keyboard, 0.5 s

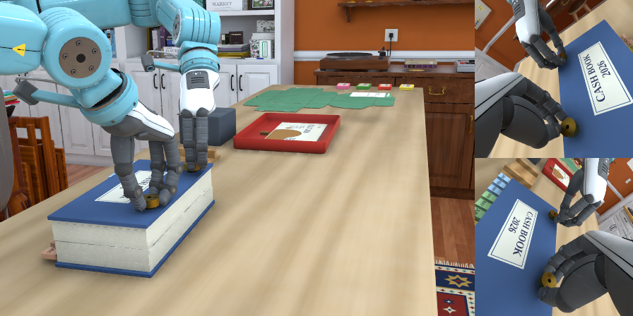R -118 222 608, 1 100 0, 58 0 82, 16, tips 15 32 124, 24 64 126, 6 63 125. L -68 215 758, 1 100 -2, -13 2 99, 0, tips 9 -45 121, 24 -57 126, 7 -58 126. Base. Camera 309, -1 27 96, 100 2 0

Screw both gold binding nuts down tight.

R> thumb -1 -14 4 index 3 12 3 middle 0 8 2 L> r13 s1 z5 index 0 -2 0 middle 0 -2 0
